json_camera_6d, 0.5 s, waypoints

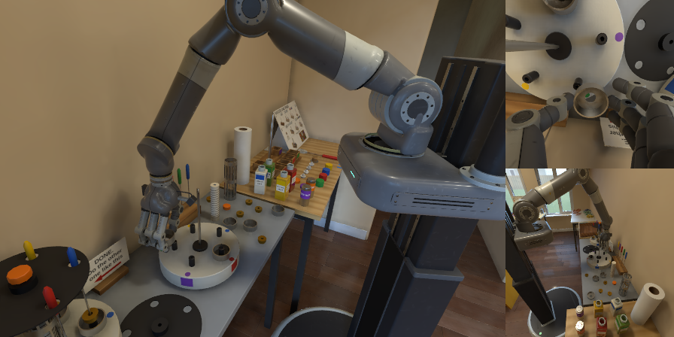R -262 196 821, -7 91 41, -32 37 -87, 50, tips 0 -36 175, 30 44 178, 0 38 178, -30 44 178. Base. Camera 677, 5 -90 -44
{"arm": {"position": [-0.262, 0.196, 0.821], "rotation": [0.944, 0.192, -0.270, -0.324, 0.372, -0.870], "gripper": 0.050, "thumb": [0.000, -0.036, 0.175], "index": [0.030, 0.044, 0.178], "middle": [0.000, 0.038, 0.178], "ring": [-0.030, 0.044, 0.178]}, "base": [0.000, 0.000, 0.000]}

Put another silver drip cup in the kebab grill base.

{"arm": {"position": [-0.243, 0.195, 0.842], "rotation": [0.946, 0.183, -0.267, -0.320, 0.400, -0.859], "gripper": 0.035, "thumb": [0.000, -0.028, 0.173], "index": [0.030, 0.044, 0.178], "middle": [0.000, 0.026, 0.176], "ring": [-0.030, 0.044, 0.178]}, "base": [0.000, 0.000, -0.001]}
